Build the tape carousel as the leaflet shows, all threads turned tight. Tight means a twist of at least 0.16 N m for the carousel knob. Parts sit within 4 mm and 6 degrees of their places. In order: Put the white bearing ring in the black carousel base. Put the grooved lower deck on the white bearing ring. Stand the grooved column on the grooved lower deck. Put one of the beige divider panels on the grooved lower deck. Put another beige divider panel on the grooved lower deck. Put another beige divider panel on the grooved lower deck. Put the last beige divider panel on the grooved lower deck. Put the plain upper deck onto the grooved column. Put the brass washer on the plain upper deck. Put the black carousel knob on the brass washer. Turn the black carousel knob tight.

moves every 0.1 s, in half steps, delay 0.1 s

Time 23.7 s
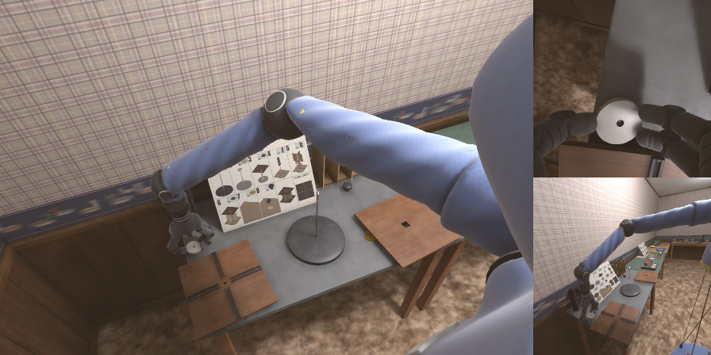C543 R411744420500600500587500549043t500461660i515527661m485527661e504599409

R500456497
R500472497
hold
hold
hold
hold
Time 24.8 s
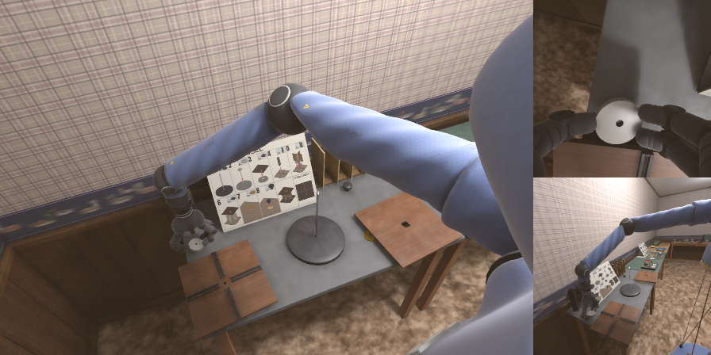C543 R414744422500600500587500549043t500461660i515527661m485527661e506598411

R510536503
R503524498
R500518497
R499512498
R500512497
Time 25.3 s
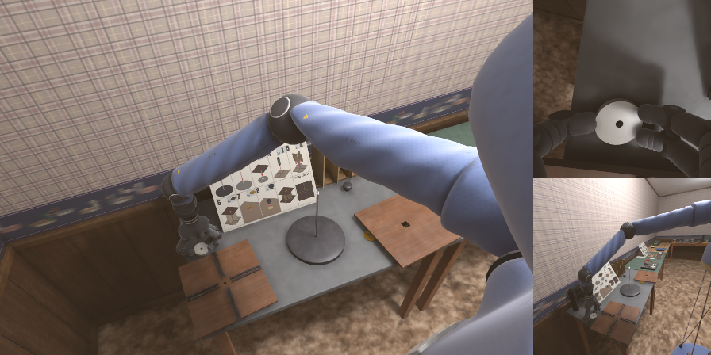C543 R416753423500600500587500549043t500461660i515526660m485527660e506604410

hold
hold
hold
R503496498
R503486498
R500476497
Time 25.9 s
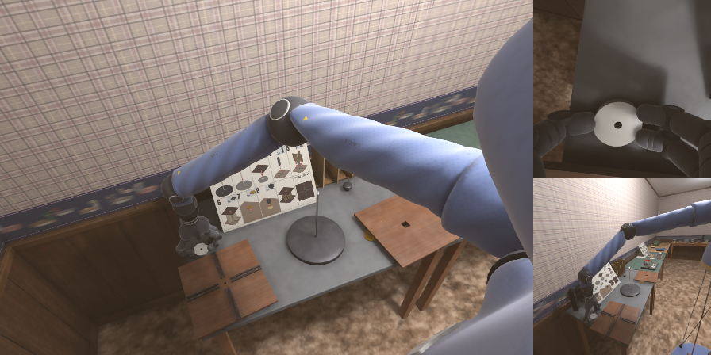C543 R416753423500600500587500549044t500460660i515525660m485526660e506605410

R500466497
R500452497
R500440497498500501500
R499438496
R500446497
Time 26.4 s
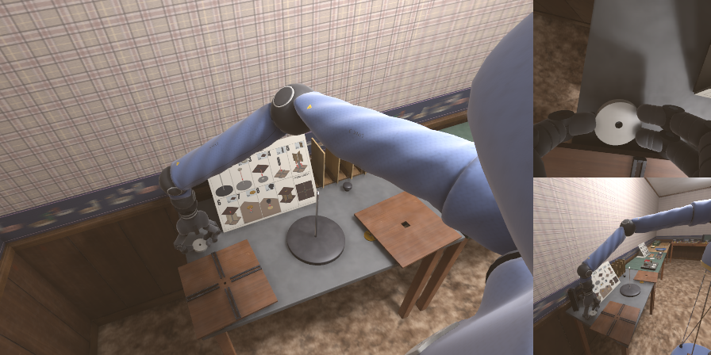C543 R416744423500600500587500549043t500460660i515525660m485527661e509598413

R500468497
hold
hold
hold
hold
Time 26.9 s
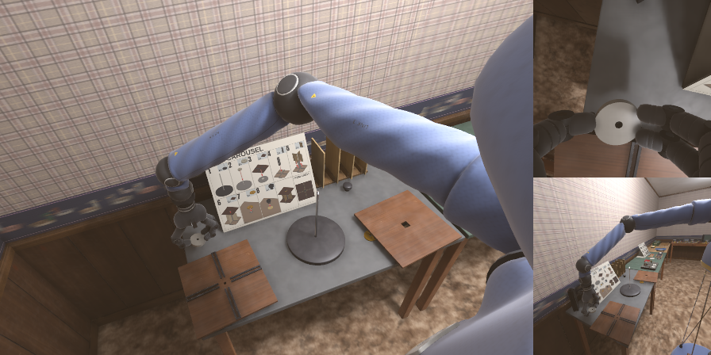C543 R416737423500600500587501549043t500460660i515525660m485527661e510593414

hold
R500482497
R499468498
R499460498
R499464496
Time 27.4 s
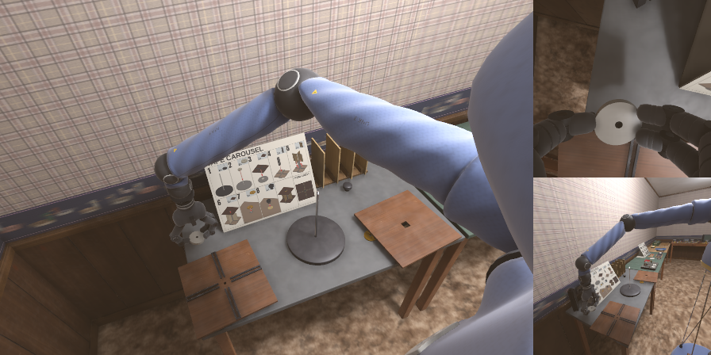C543 R416733423499600500587501549043t500460660i515525660m485527661e511591415

R500476497
hold
hold
R500498497
B500500499
B500500490
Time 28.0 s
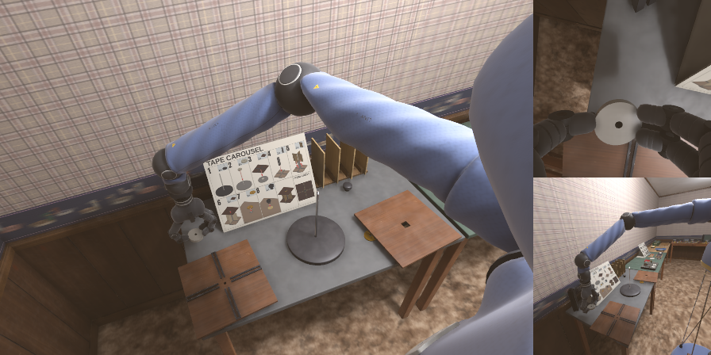C543 R416730423500600500587501549043t500460660i515525660m485527661e512588415

B500501473
B500501455
B500501444
B499501439
B499501443
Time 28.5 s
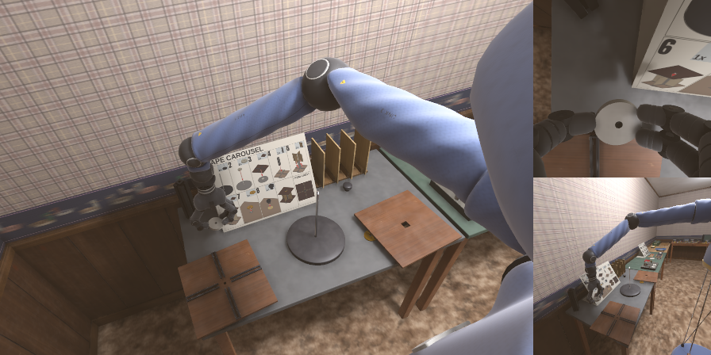C543 R437730438500600500592500538043t500460660i515525660m485527661e532588419

B500500453
B500500471
hold
hold
hold
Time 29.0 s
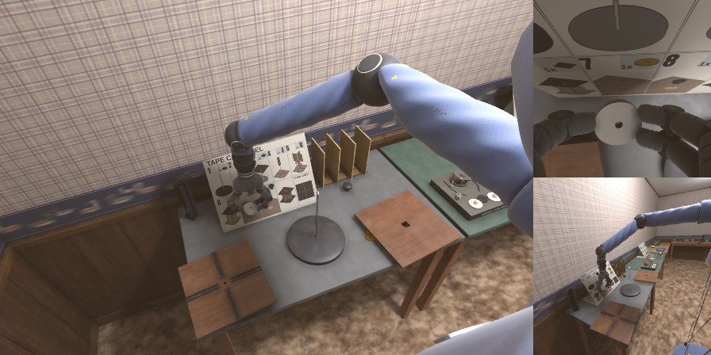C543 R465730452499600499597501525043t500460660i515525660m485527661e555588420

hold
hold
R510476493500502500500
R519454489500506500500
R529434486500518497500
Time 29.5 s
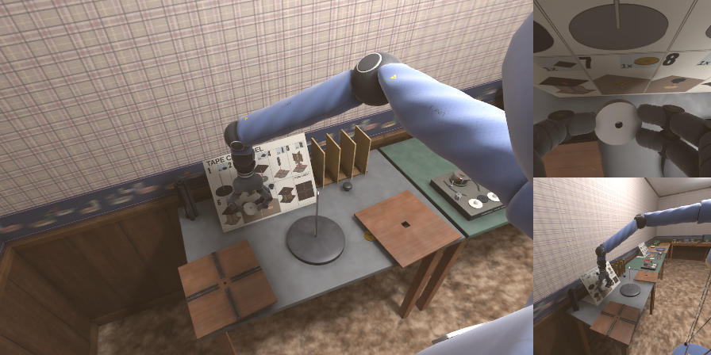C543 R465728451500600500597501525043t500460660i515525660m485527661e556587421

R537424483499528496500
R543420481498536494500
R543424481498538494500
R543428481496538495500
R541432482495538494500
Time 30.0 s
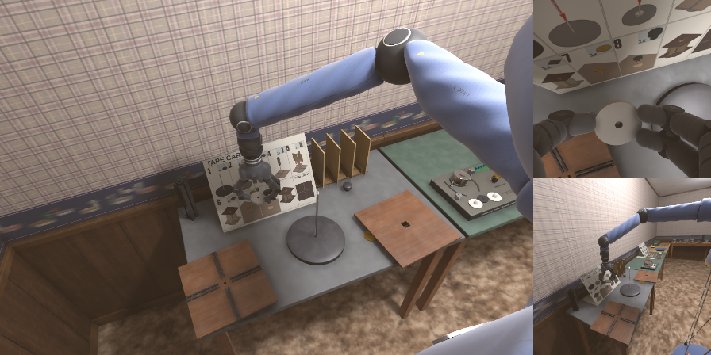C543 R475710448502600500600498500043t500460660i515525660m485527661e569576424

R541434482495538494500
R539438481495538494500e530474503
R539440481496538495500e529450499
R540440480496538495500e528448497
R543440481495538494500e533458498
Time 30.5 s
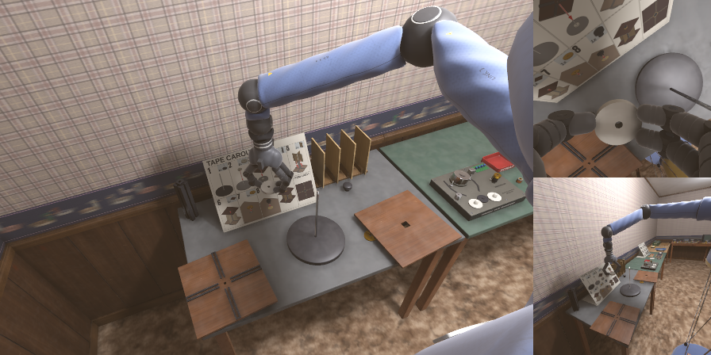C543 R486694444505600496594494466043t500460660i515525660m485527661e581566425

R544440482494538495500e534450495
R545442480495538496500e539458496
R547442480495538496500e552466496
R552444479493536498500e552460494
R555442477493538498500e557454490
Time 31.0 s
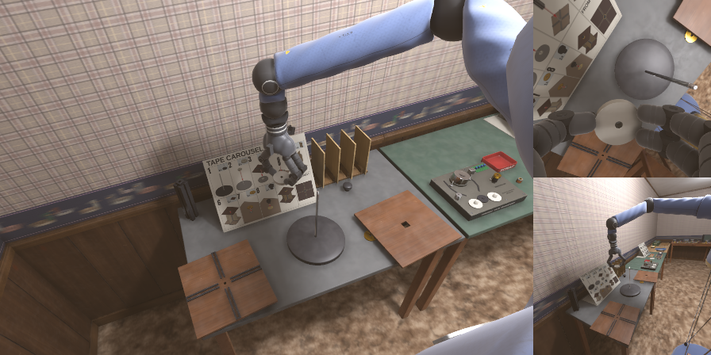C543 R499679439506599490576489436043t500460660i515525660m485527661e593554424

R560442473493538498500e570466490
R567448470493536498500e581486492
R577464470493530498500
R581482468496522498500
R564506472
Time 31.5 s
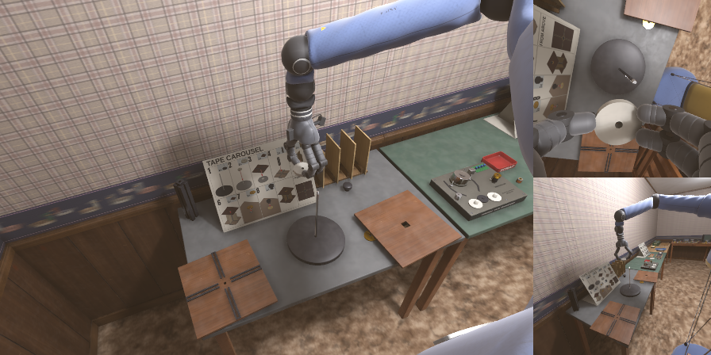C543 R516666432503599484551485415043t500460660i515525660m485527661e615546422

R540522480499504498500
R517520490
R504506495499500498500
hold
hold
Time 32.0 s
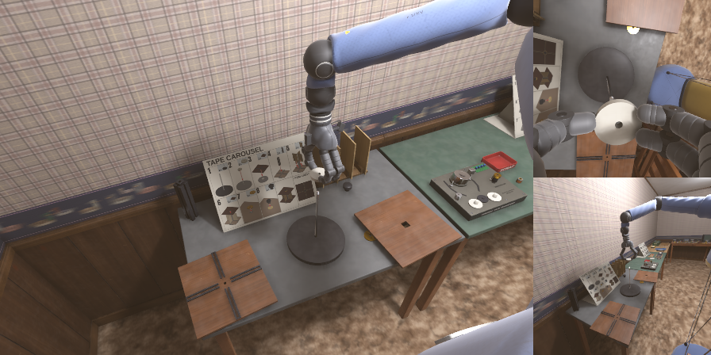C543 R526669429502598483546484413043t500460660i515525660m485527661e625548421

hold
hold
R499514498
R497532500
R497546500498500501500
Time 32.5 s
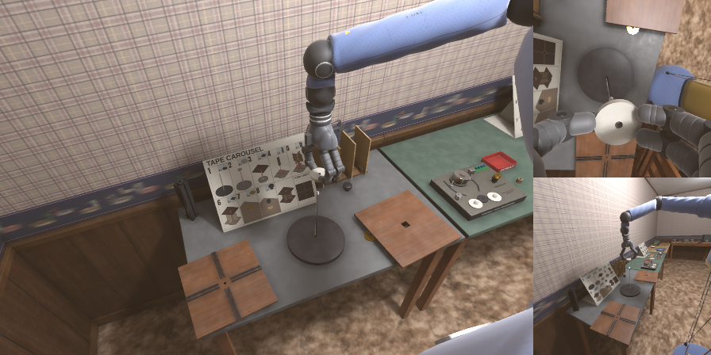C543 R526670429503598483547484413043t500460660i515525660m485527661e625549421

R497548500e493528508
R499544498
R498534497
R499528496
R499520496
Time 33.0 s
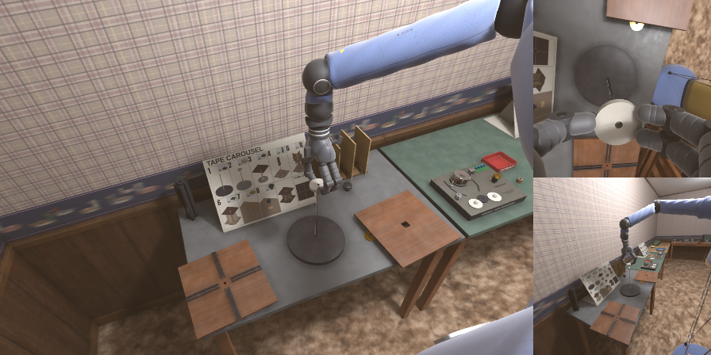C543 R526682429502598482547483413043t500460660i515525660m485527661e623556423

R500508497
hold
hold
R498498497
hold
hold
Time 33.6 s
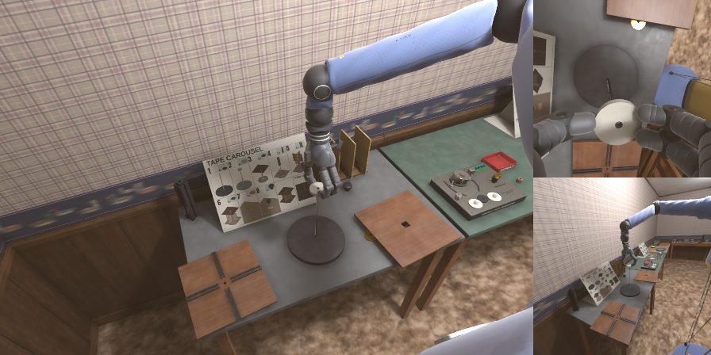C543 R526685429502598482547483413043t500460660i515525660m485527661e623558423

R500500497
R500502497
R498504497
R498504497
R499502496
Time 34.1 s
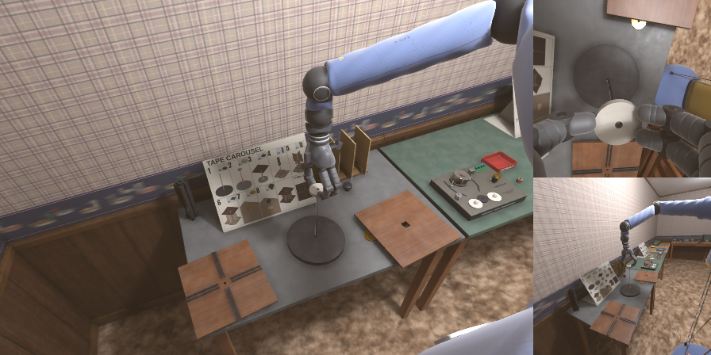C543 R526686429502598482547483413043t500460660i515525660m485527661e622558423

R499500496
R500500497
hold
R499500498
R497500500
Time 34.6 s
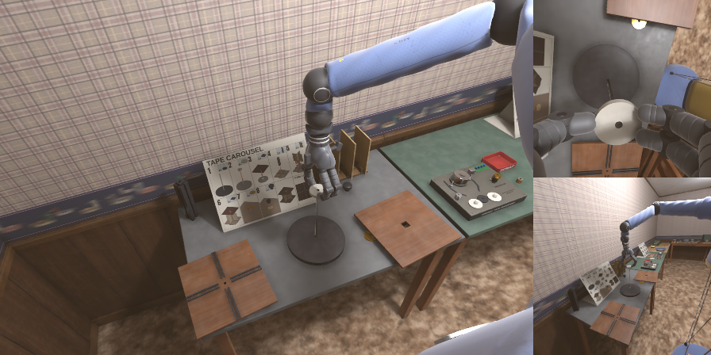C543 R526687429502598482547483413043t500460660i515525660m485527661e622559424

hold
R496498495
R498500494
R501500494
R500502497
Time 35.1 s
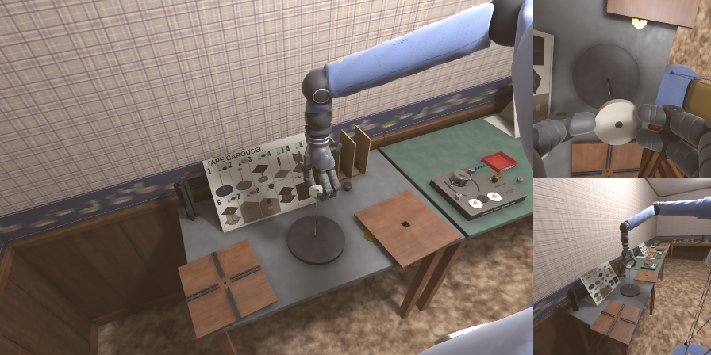C543 R526688429502598482547483413043t500460660i515525660m485527661e622559424

R499506498
R499512498500500503500
R499518498498500507500
R502526499492500513500
R503532498488500521500
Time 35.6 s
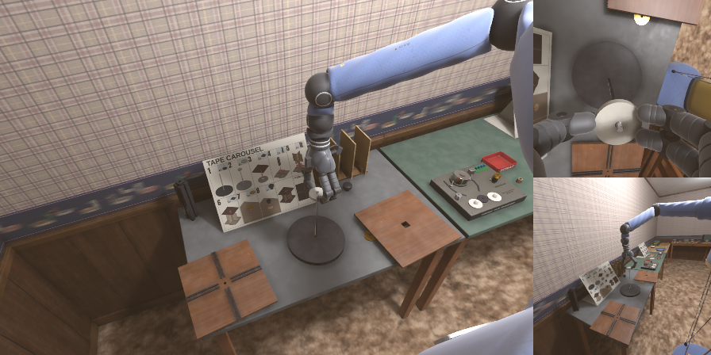C543 R525692429499598480547483413043t500460660i515525660m485527661e623562424

R504538499487500527500e568550492
R504540499487500530500e569552489
R504540499485500531500
R503542500485500531500
R502546499489500526500
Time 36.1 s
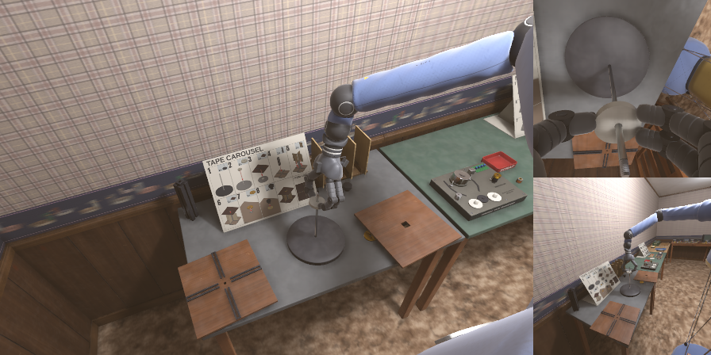C543 R526702429476592468551484416042t500461660i515525659m485527661e639574422

R502550499491500519500
R499556498496502511500
R499560498
R499562498
R498564497e479532505
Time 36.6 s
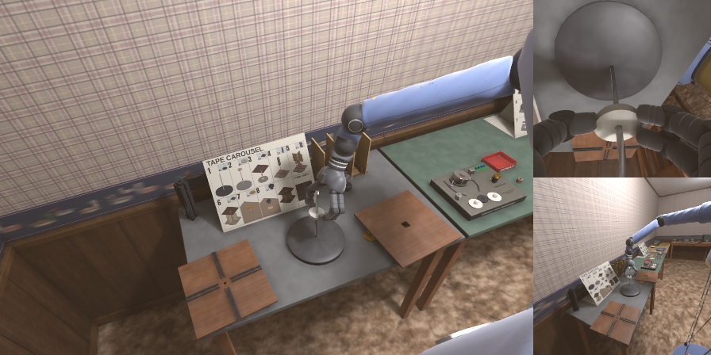C543 R526717429466586463553485416042t500461660i515524659m485527661e644587420

R499564498e478536507
R500562497e481540504
R499562498e480538503
R500560497
R499554498
